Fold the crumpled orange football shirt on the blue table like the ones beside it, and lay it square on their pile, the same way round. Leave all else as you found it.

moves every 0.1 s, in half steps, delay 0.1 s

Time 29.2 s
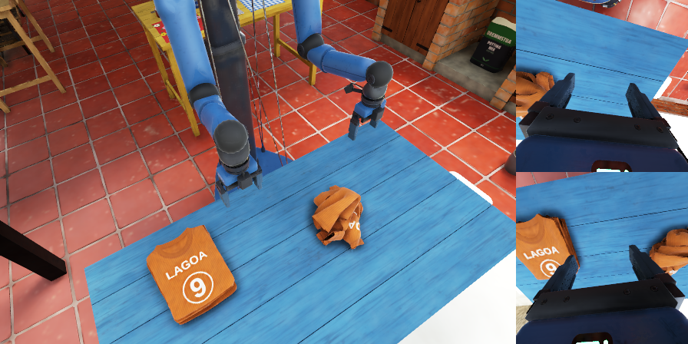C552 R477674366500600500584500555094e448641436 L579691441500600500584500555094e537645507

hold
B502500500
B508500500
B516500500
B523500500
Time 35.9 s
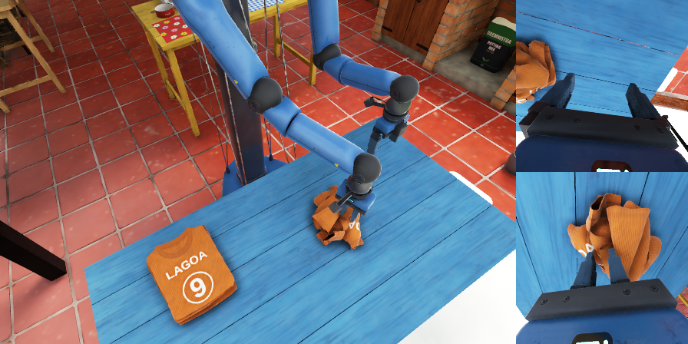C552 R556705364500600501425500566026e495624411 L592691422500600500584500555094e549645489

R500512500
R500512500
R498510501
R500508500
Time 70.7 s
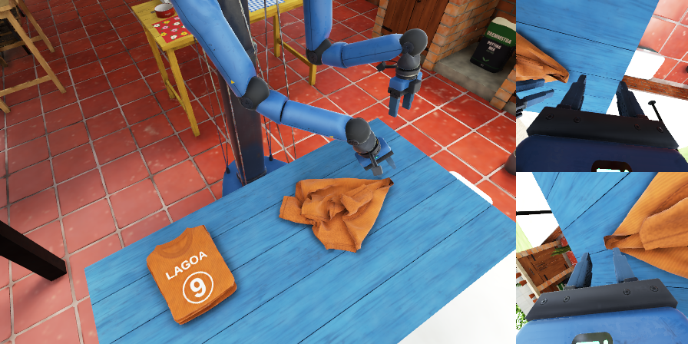C552 R592698402557582503420557478040e486637432 L609677449509598485584500554056e544647503

R475482485508520509500
R472480483508526509500
R472482483508526509500
R473482485510524508500
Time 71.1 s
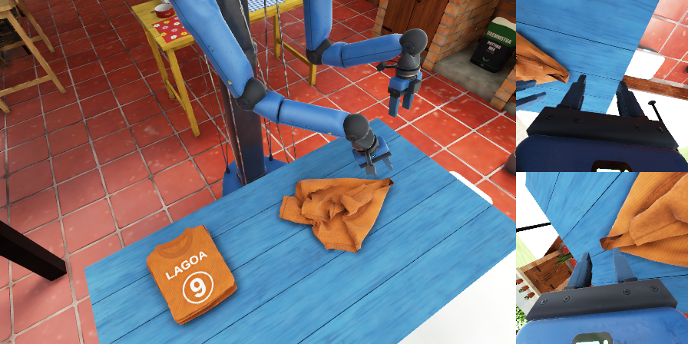C552 R587695399553585499415553494040e484638432 L609677449509598485584500554056e544647503

R473482485510524508500
R472484483508524509500
R472484483508526509500
R473484485510526510500
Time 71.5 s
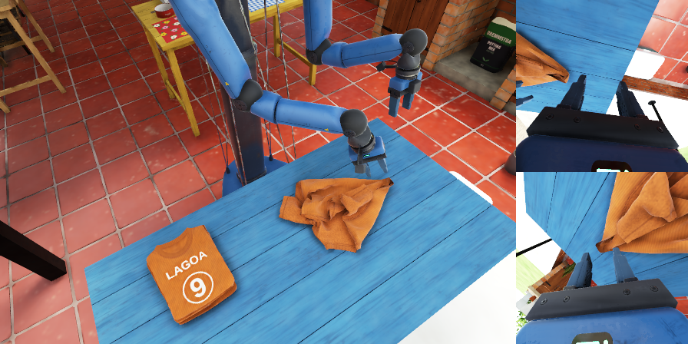C552 R581691395547588496413547514040e481639432 L609677449509598485584500554056e544647503

R473484485510524510500
R473484485510524508500
R470488484508524509500
R472488483508524509500
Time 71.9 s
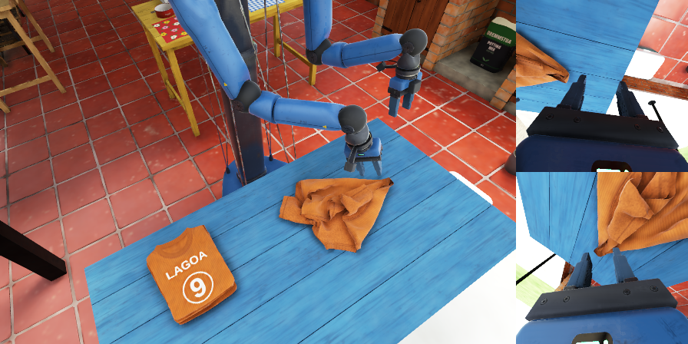C552 R575688392540591494415540534040e480640432 L609677449509598485584500554056e544647503

R473488485508526509500
R473490485508524509500
R473492485510524508500
R472492483510524508500
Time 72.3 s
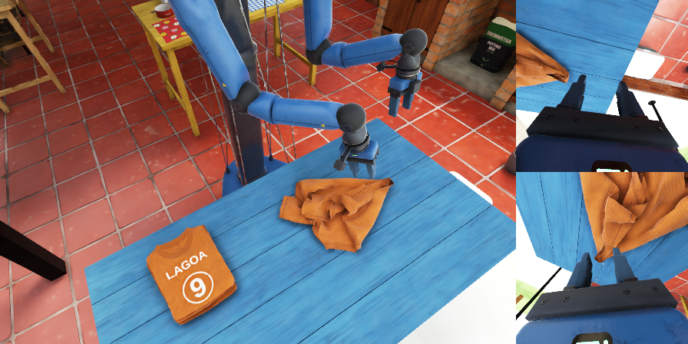C552 R569686388533594493420531552040e480640431 L609677449509598485584500554056e544647503

R472494483510524510500
R473496485510526510500
R473498485508526509500
R472500483506528505500
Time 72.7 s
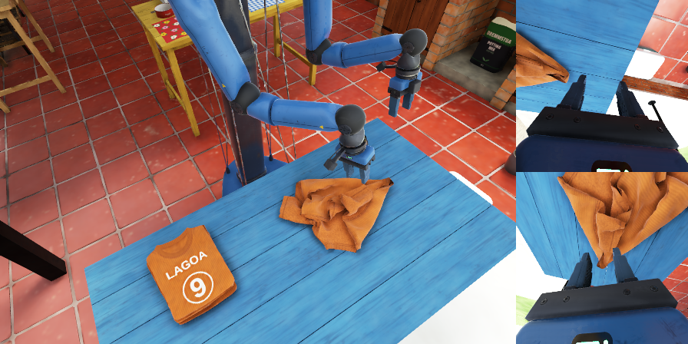C552 R562684385525597495431522569040e480639429 L609677449509598485584500554056e544647503

R472500483505530504500
R473500485504532502500
R474500484504532502500
R473500482505532504500
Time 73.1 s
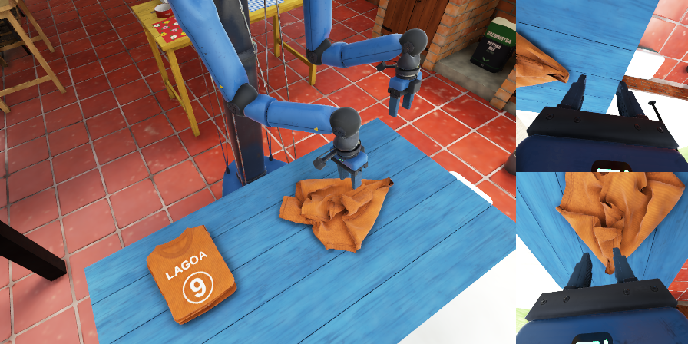C552 R556684381521598493451517585040e478640428 L609677449509598485584500554056e544647503

R473500482505532504500
R474500484504532502500
R473500485504532502500
R473500485504532502500
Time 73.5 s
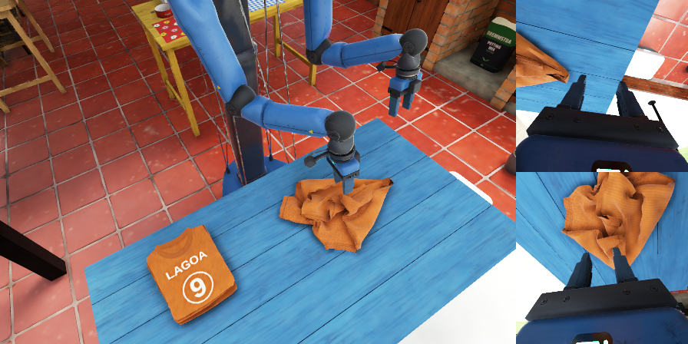C552 R550685377517598492470513595040e476640428 L609677449509598485584500554056e544647503

R473500482504532502500
R473502482505532504500
R473502485505532504500
R474500484504532502500
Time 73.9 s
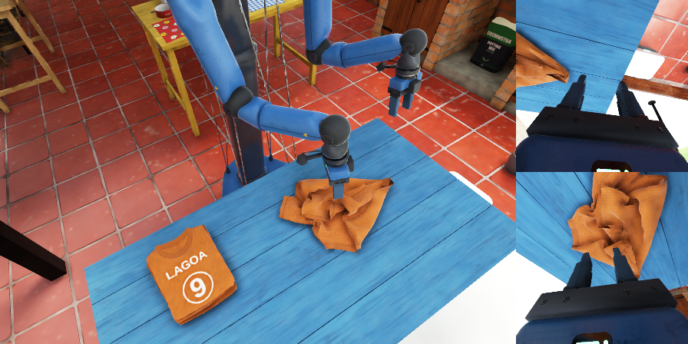C552 R544685374513599492494509599040e475641427 L609677449509598485584500554056e544647503

R473502482504532502500
R473502485504532502500
R473502485504532502500
R474502484505532504500
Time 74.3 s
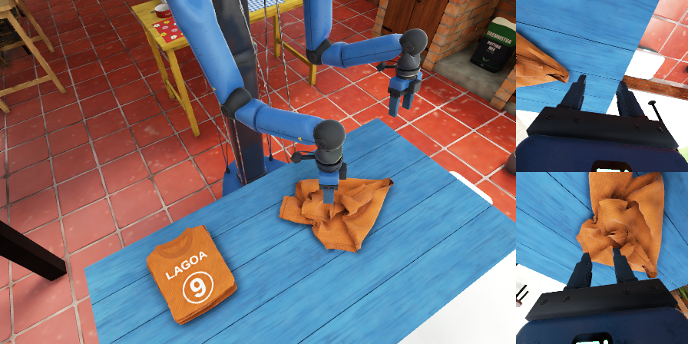C552 R538685370510599492519506598040e473641426 L609677449509598485584500554056e544647503

R474502484505532504500
R473504485504532502500
R473504485504532502500
R473504485504532502500
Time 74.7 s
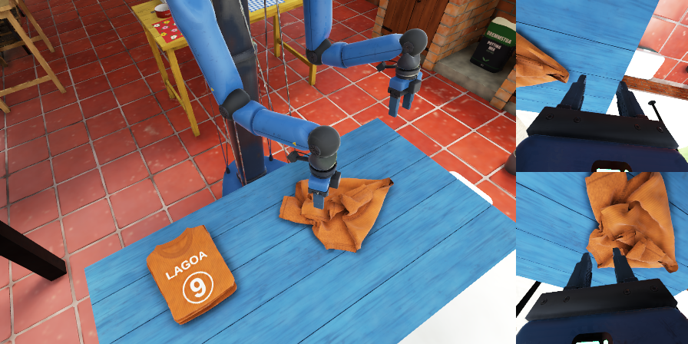C552 R533686366506600494543503590040e472641425 L609677449509598485584500554056e544647503

R474504484504532502500
R473506485505532504500
R472506483505532504500
R474506484504532502500
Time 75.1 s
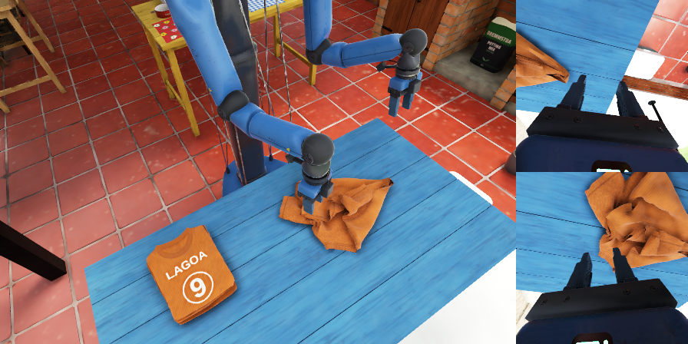C552 R526687363502600496564501577040e471640423 L609677449509598485584500554056e544647503

R474506484504532502500
R474508486504532502500
R475508485504530502500
R484504491504518502500
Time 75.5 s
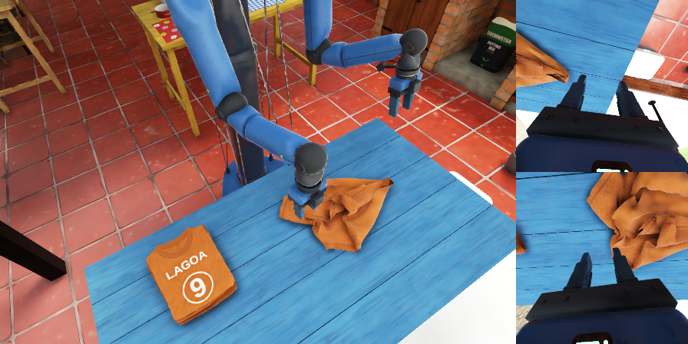C552 R521689359500600499581500559040e470640421 L609677449509598485584500554056e544647503

hold
hold
hold
R509512503497504499500 L491504484502502499500
R518526505497508499500 L483510468503504501497
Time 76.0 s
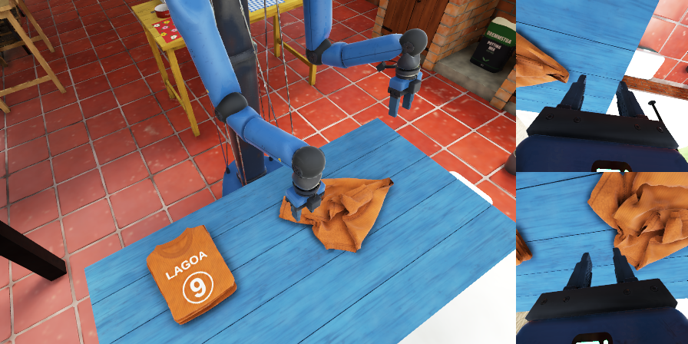C552 R520689358499600501584500555040e470640420 L609677449509598485584500554056e544647503

R518530505500510500500 L478512461504506502500
R519528504500510500500 L478510461504508502500
R519528504500510500500 L480510460503508501500
R518528505500510500500 L480510460501506502497
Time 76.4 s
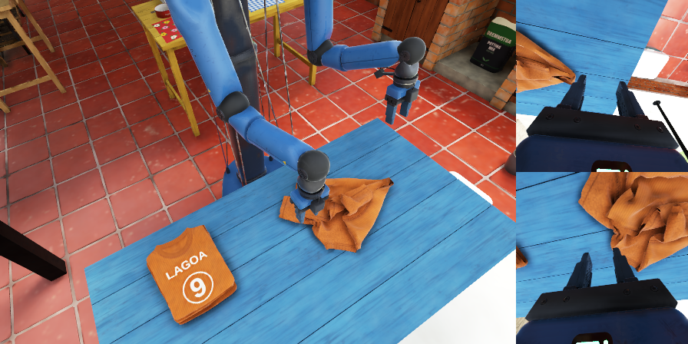C552 R523696359499600500587501549040e472639420 L605679441508599488586499551054e545647500

R515526504499510498500 L480512463501506502500
R515524504499510498500 L480510463503506501500
R515524504500510500500 L478510461503506501500
R514524503500510500500 L478510461502508503500
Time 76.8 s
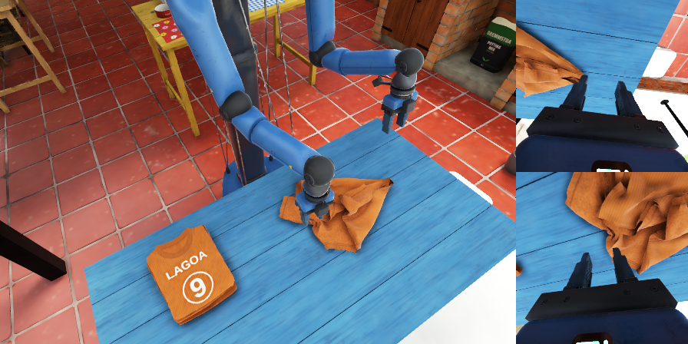C552 R527702360500600500591501542040e474639420 L601682433507599489589499546051e547647497

R511524502499510498500 L480512463502508503500
R508522502499510498500 L481510462503506501497
R507522503500510500500 L478510461503506501500
R507520503500510500500 L478510461501506502496
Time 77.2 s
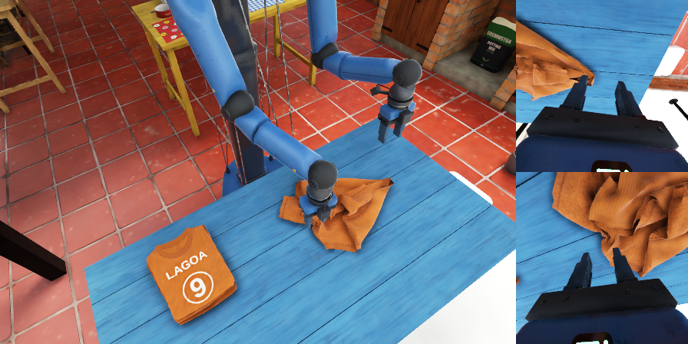C552 R530707361500600499594500535040e475638419 L596685424505600492591499542051e548646492

R506520501500510500500 L480510463501508502500
R503520501500510500500 L480510463503508501500
R500520500 L478510461504506502500
R500518500 L478510461504506502497
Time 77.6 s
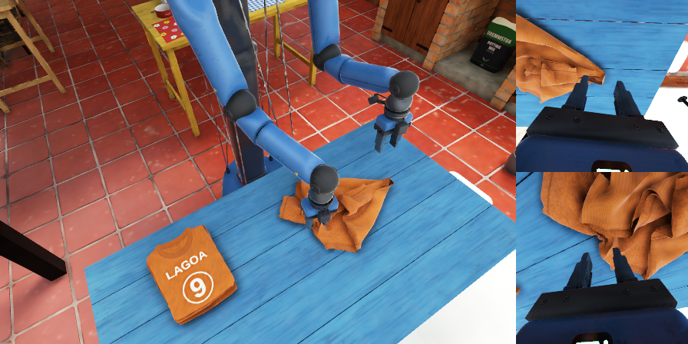C552 R531712361499600500596501527040e477637418 L592687415504600493593499536047e549644487

R500516500 L478510461501506502500
R500518500 L480510463501506502500
R500516500 L480510463503508501500
R500516500 L480510460503508501500
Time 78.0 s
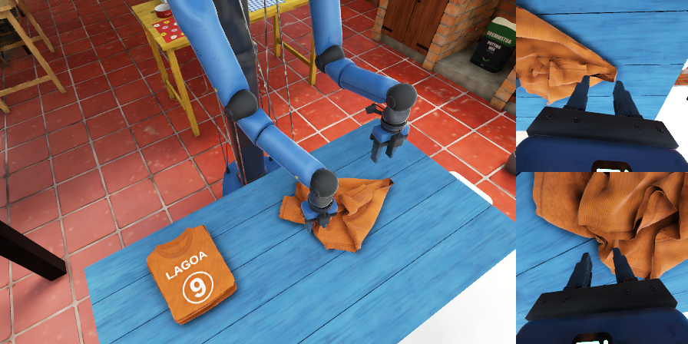C552 R531716361500600500596501527040e478636417 L587690407502600496595499532044e551642480

R500516500 L480512463503506501500
R500514500 L480510463501506502497
R500512500 L481510462502506503500
R500514500 L480510463504506502500
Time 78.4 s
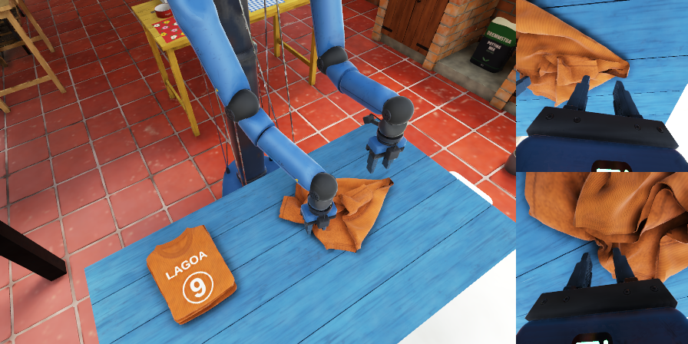C552 R531720361500600500596501527040e479635416 L582692398501600498596499527044e551640473

R500514500 L478510461503508501500
R498512501 L480510463501508502500
L488504479
L497500495500500500500
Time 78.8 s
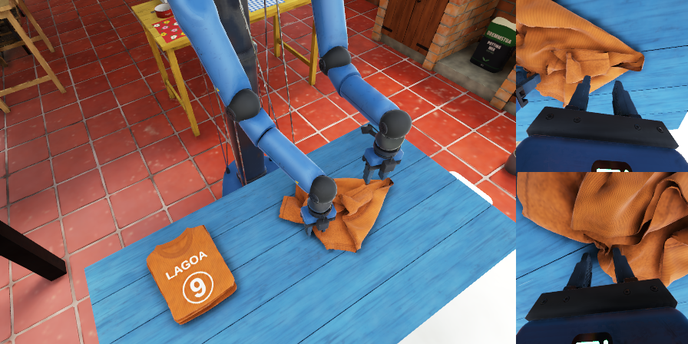C552 R531723361500600499596501527040e480634415 L578695390500600500598500522041e552636465

hold
hold
hold
R500500500
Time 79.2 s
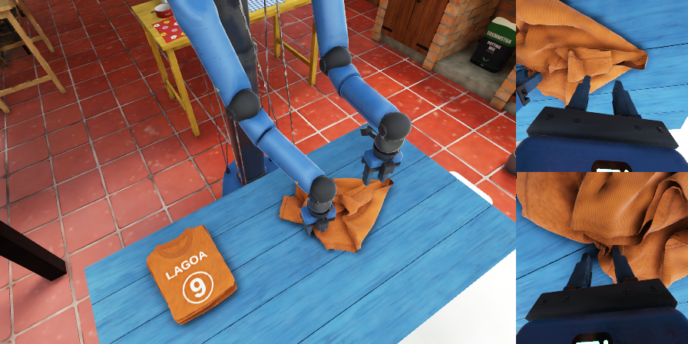C552 R531723361500600499596501527040e480634415 L578695389500600500598500522041e552635465

hold
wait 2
R500500500
R500502500
R500502500
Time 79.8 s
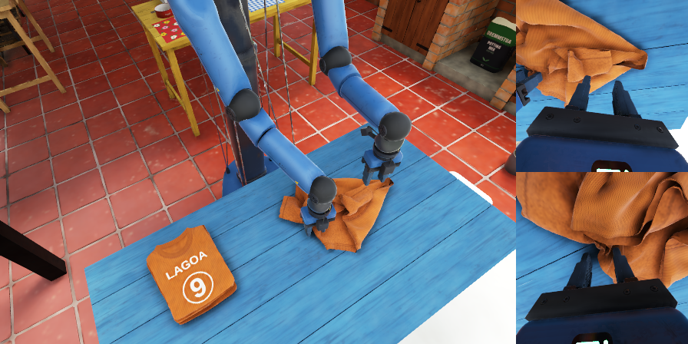C552 R531723361500600500596501527040e480634415 L578695389500600500598500522041e552635465

R500502500
hold
R500502500
hold
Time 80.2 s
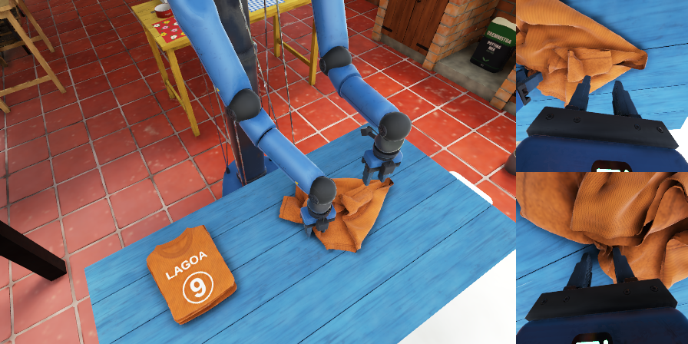C552 R531724361500600500596500527040e480634414 L578695389500600500598500522041e552635465

R500502500499500498492
hold
hold
hold
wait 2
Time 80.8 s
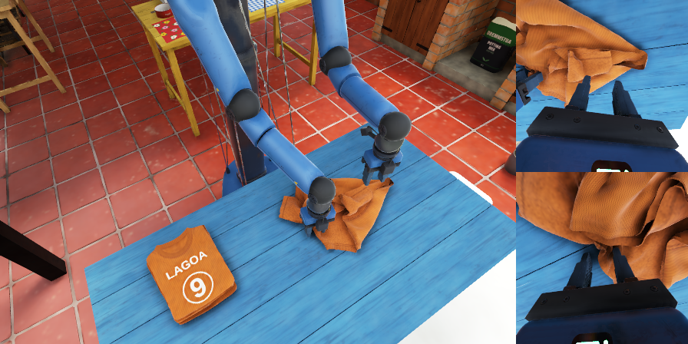C552 R531724361501600499596500527040e480634415 L578695389500600500598500522041e552635465

hold
hold
R498500501501500502494
hold
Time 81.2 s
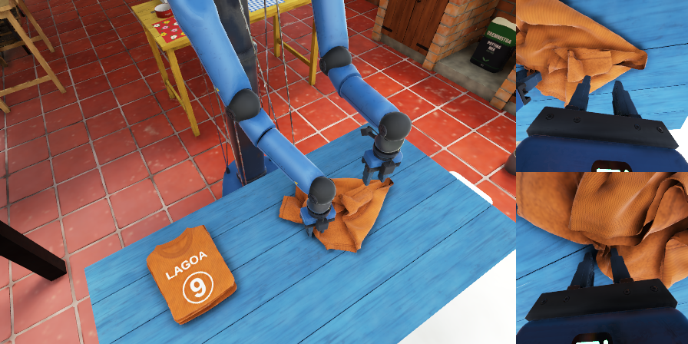C552 R531724361501600499596500527032e480634415 L578695389500600500598500522041e552635465

R500502500500500500490
R500502500500500500490
R500502500500500500503
hold
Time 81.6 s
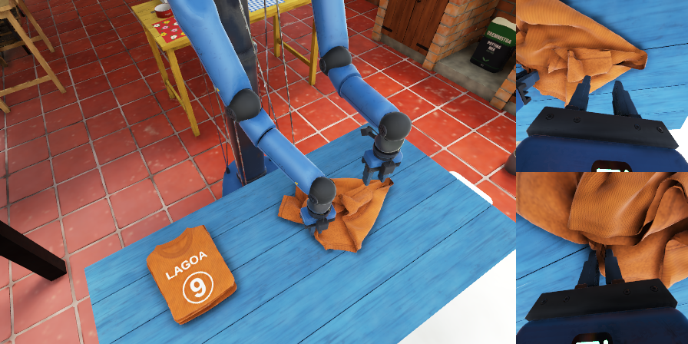C552 R531724361500600500596500527016e480634414 L578695389500600500598500522041e552635465

R500502500500500500496
hold
hold
hold
hold
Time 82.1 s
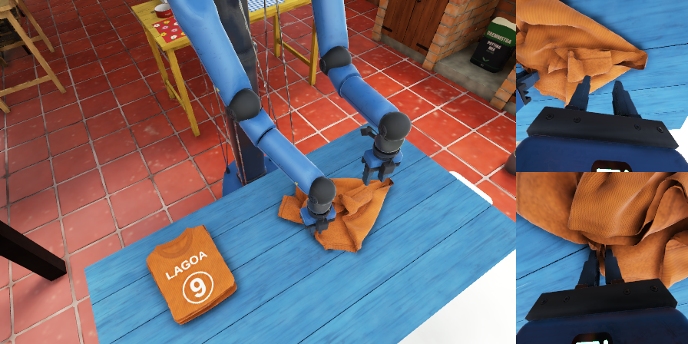C552 R531724361500600500596500527013e480634414 L578695389500600500598500522041e552635465

hold
R498504501498500501495
hold
R498502501500500500495
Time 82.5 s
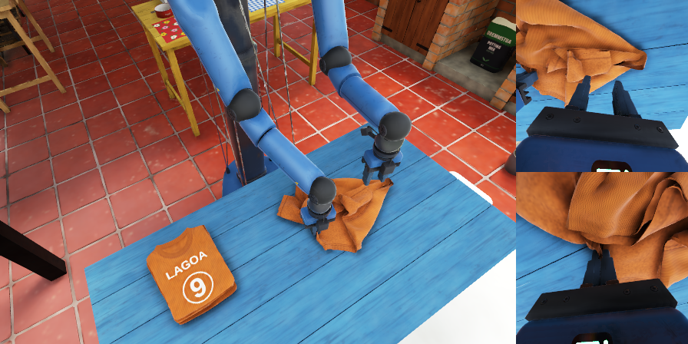C552 R531724361500600499596500527006e480634414 L578695389500600500598500522041e552635465

hold
R497504499
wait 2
L499500498
hold
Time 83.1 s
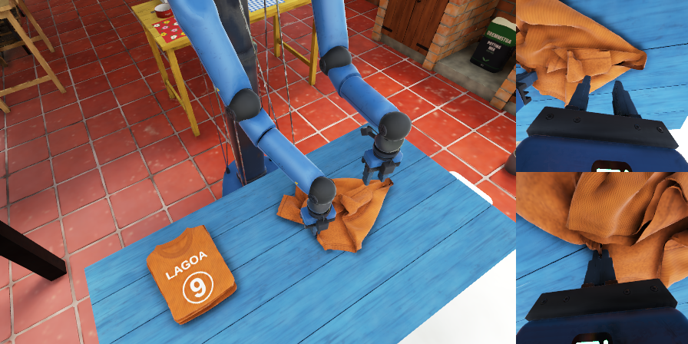C552 R531724361501600499596500527004e480634414 L578695389500600500598500522041e552635465

hold
hold
R497500499505500494500 L484504487
R497496499510500486500 L468510474
R496494498511500485500 L463512467
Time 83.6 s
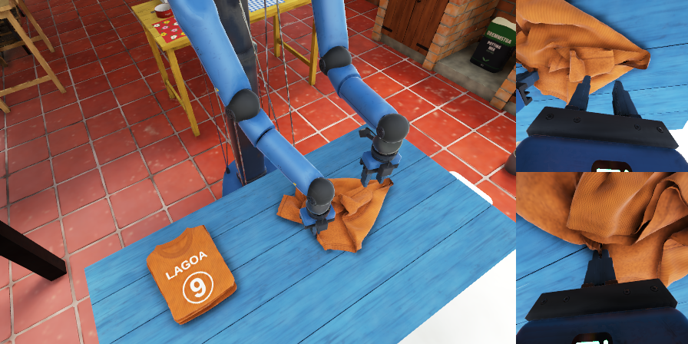C552 R531724361504600502596496527004e479634414 L575696387500600500598500522041e551635464

R497492499511502485500 L462514470
R497492499510502483500 L464514472
R500492500510500483500 L469514475
R500492500512500482500 L471514476
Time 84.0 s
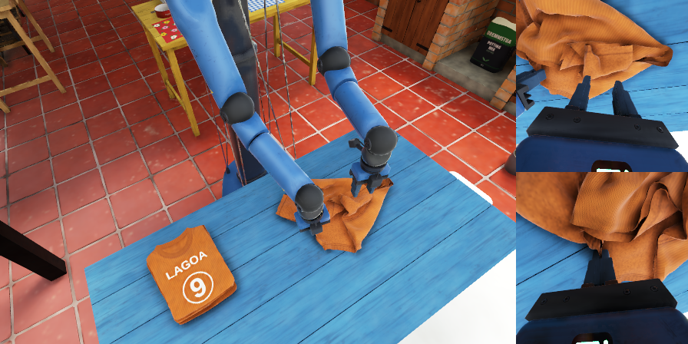C552 R530722361516598510595482525004e475636413 L567699380500600500598500522041e549632458

R501494502512500482500 L473516478
R501496502511500485500 L475516481
R503496501511500485500 L479516483
L483516485
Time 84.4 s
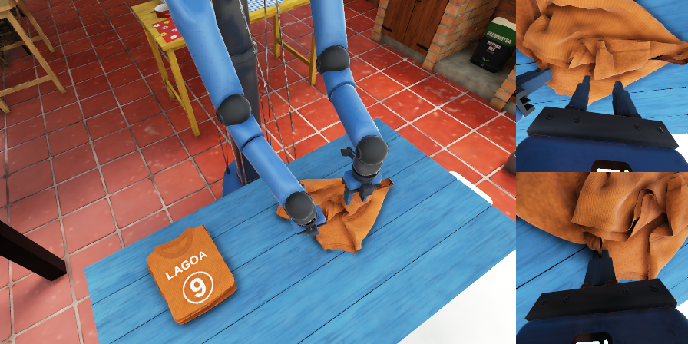C552 R531721361528594519592468523004e473635411 L561703376500600500598500522041e547629453

R500498500502500496500 L485516489
L490516492
L495518496
R499500503 L497520499
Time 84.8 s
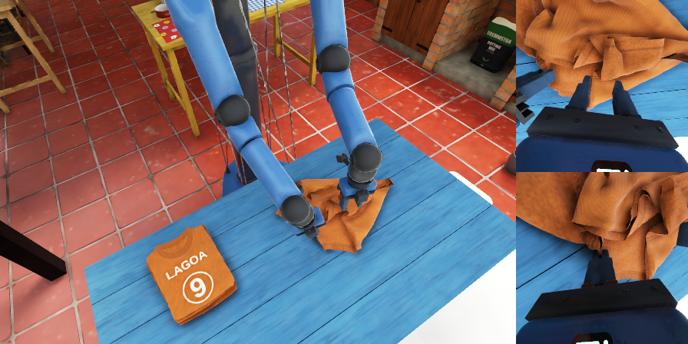C552 R531721361531593521591464522004e472635410 L559706373500600500598500522041e546626449

L499518498
L500520500
L500522500
L500522500
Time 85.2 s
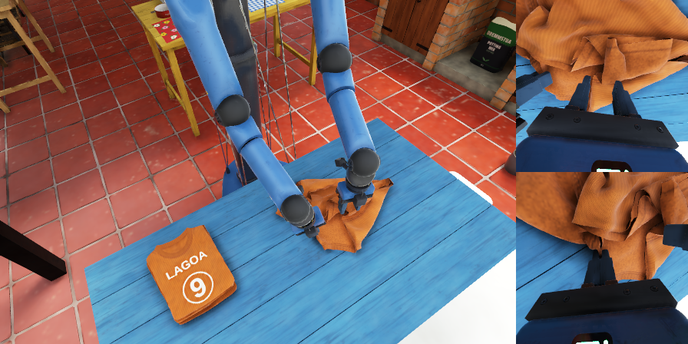C552 R531721361531593521591465522004e472635410 L558711373500600500598500522041e547624447

L502522499
L500524500
L500522500
L500518500
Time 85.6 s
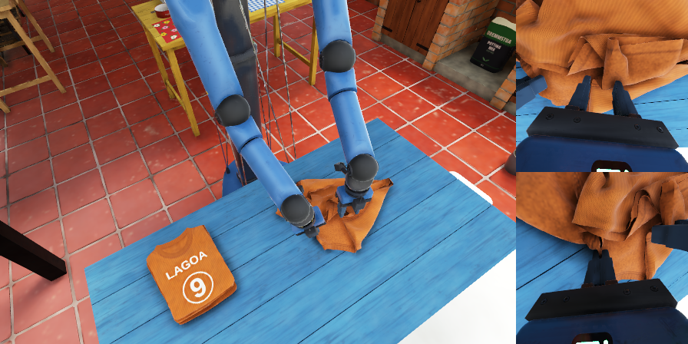C552 R531721361531593521591465522004e472635410 L559717373500600500598500522041e547619443

L500512500e506460467
Le502476482
L499500503
hold
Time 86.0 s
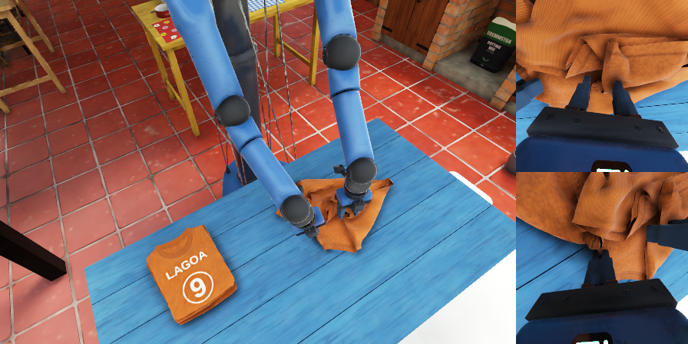C552 R531721361531593521591465522004e472635410 L559719373500600500598500522041e548612436

hold
L499504498494500499500e494540533
L500504500489502498500
L499504506488502496500
L499502503488500496500
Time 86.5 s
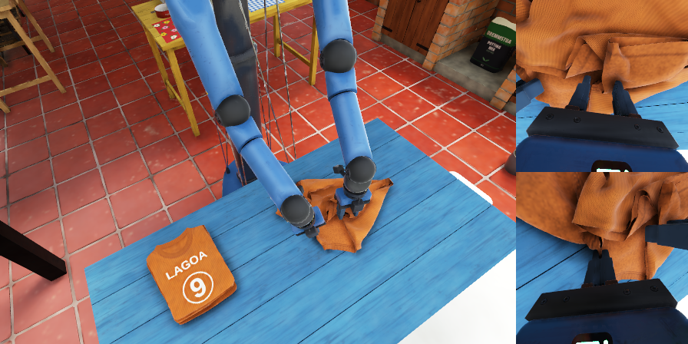C552 R531721361531593521591465522004e472635410 L558719373501600496598500521041e547620444

L500502500488500496500
L500502500489500498500
L500502500493500500500
hold
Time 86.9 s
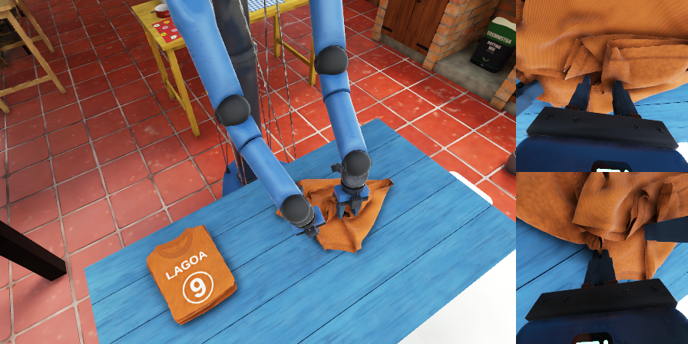C552 R531721361531593521591465522004e472635410 L558720374503599488598500521041e545629453

hold
L500498500500500500491
hold
hold
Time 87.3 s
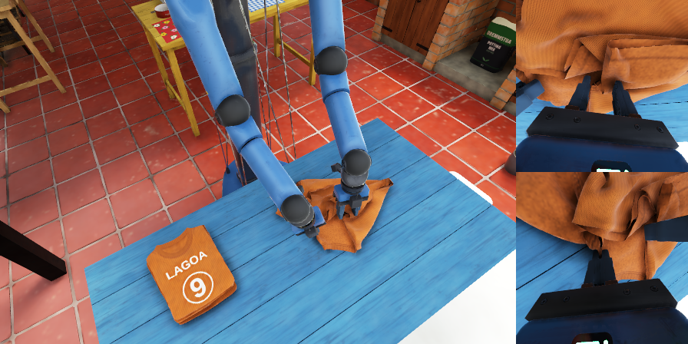C552 R531721361531593521591465522004e472635410 L559720373503599486598500521041e545629454

hold
hold
hold
L500500500500500500492
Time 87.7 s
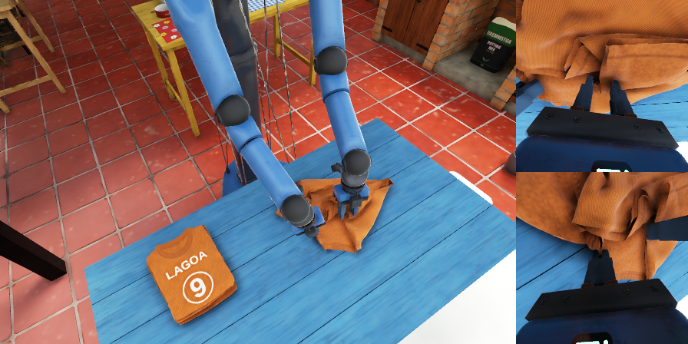C552 R531721361531593521591465522004e472635410 L559720373503599486598500521032e545629454

hold
hold
L500500500500500500492
hold
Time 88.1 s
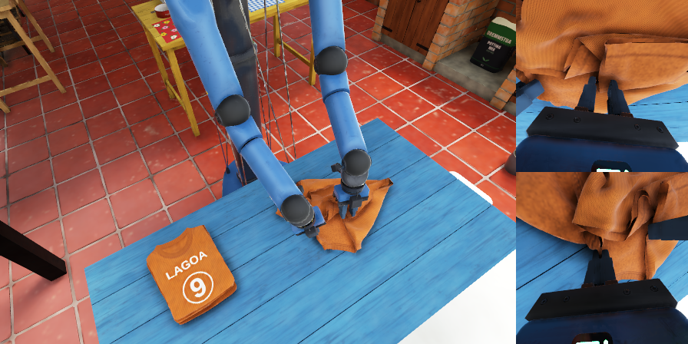C552 R531721361531593521591465522004e472635410 L559720373503599486598500521018e545629454

hold
L498498501500500500492
hold
hold
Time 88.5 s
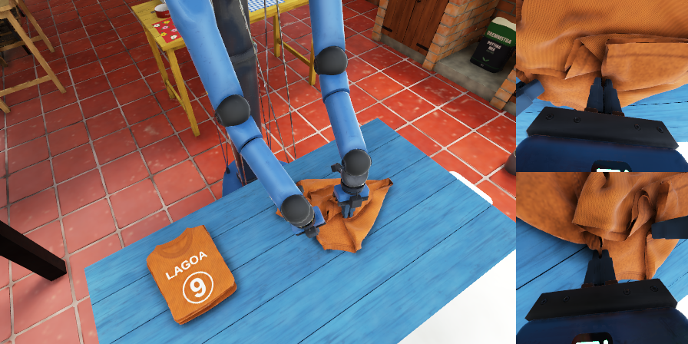C552 R531721361531593521591465522004e472635410 L558720373503599486598500521007e545629454

L500500500
L500500500500500500495
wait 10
L498498501
hold
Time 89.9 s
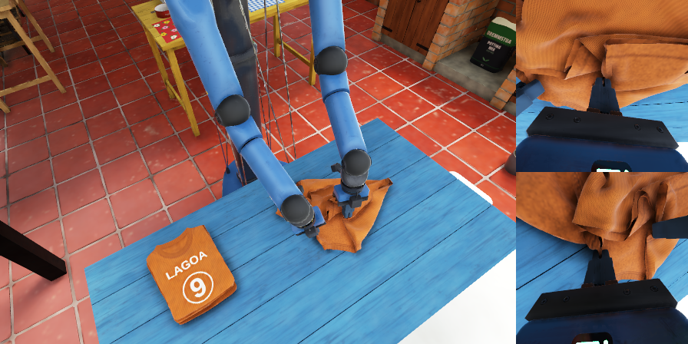C552 R531721361531593521591465522004e472635410 L558720373503599487598500521003e545629454

hold
hold
R496482498493490500500 L505482504498506497500
R491464494486480497500 L513466508498512494500
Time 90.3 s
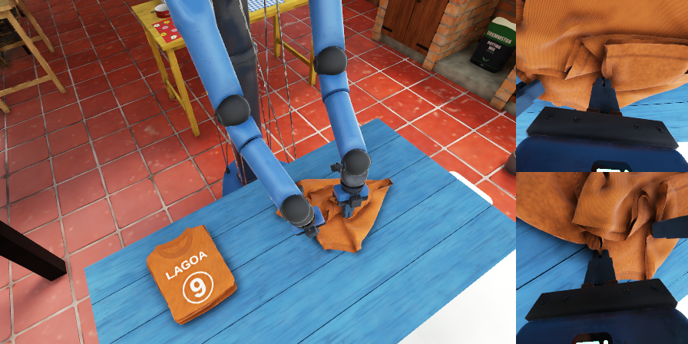C552 R531721361531593520591465523004e472635410 L558719374503599486598500520003e545629454

R489456495485478496500 L515460511500514493500
R491458497486478497500 L512458511498512494500
R491458494484476499500 L511458509498512494500
R493458493483476497500 L513458508498514494500
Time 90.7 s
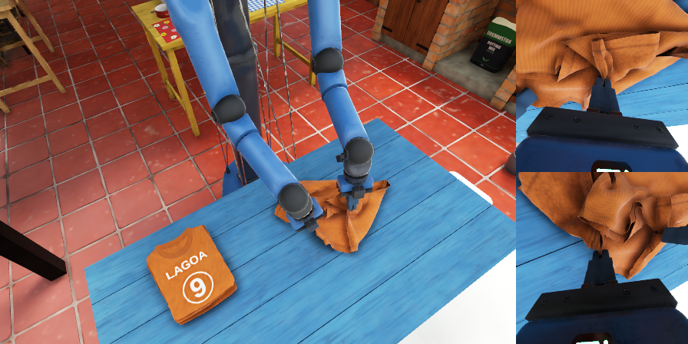C552 R529711360530594514584467542004e469639416 L561710376506599484599495511003e545634461

R493458493486478497500 L513458508500514493500
R491456494486478497500 L513458508500512493500
R492456496484476499500 L510460508498512494500
R492456496484476499500 L510458508498514494500
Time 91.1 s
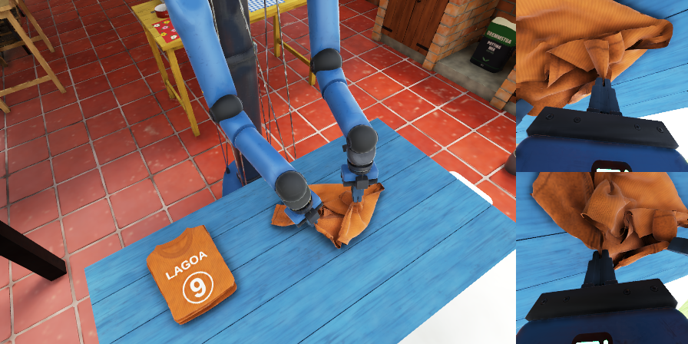C552 R527702358530595508575471560004e466641420 L564701377509598483600491501002e544637466

R492456496486478497500 L510458508498514494500
R494456495485478496500 L510456508498512494500
R494456495483476497500 L510456508500512493500
R494454495484476499500 L507458507500512493500
